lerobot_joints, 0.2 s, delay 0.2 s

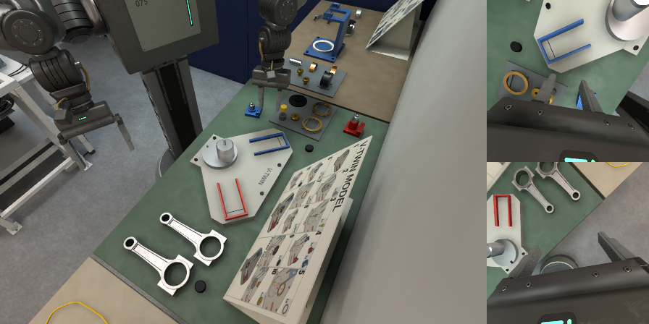R joints 134 51 -124 140 -70 -6 -1, 453 -336 198, 40 -3 -91, -8 -100 0, 110. L joints 111 30 -113 126 -62 -3 -50, 471 165 119, 18 -14 -97, -80 -60 -6, 46. Torso joints 724. Base. Camera 984 -255 705, -51 31 -81, 55 84 -3
{"right_j1.pos": 133.8, "right_j2.pos": 51.1, "right_j3.pos": -124.5, "right_j4.pos": 139.9, "right_j5.pos": -70.4, "right_j6.pos": -6.0, "right_j7.pos": -1.5, "right_grip.pos": 100, "left_j1.pos": 111.1, "left_j2.pos": 30.3, "left_j3.pos": -112.6, "left_j4.pos": 125.6, "left_j5.pos": -62.4, "left_j6.pos": -2.8, "left_j7.pos": -49.8, "left_grip.pos": 42, "t1.pos": 724.0, "forward.pos": 0.0, "left.pos": 0.0, "turn_left.pos": 0.0}

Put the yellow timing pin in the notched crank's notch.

{"right_j1.pos": 133.8, "right_j2.pos": 51.1, "right_j3.pos": -124.5, "right_j4.pos": 139.8, "right_j5.pos": -70.4, "right_j6.pos": -6.1, "right_j7.pos": -1.5, "right_grip.pos": 100, "left_j1.pos": 111.9, "left_j2.pos": 37.1, "left_j3.pos": -115.2, "left_j4.pos": 130.7, "left_j5.pos": -62.6, "left_j6.pos": -8.1, "left_j7.pos": -34.6, "left_grip.pos": 42, "t1.pos": 724.2, "forward.pos": 0.0, "left.pos": 0.0, "turn_left.pos": 0.0}
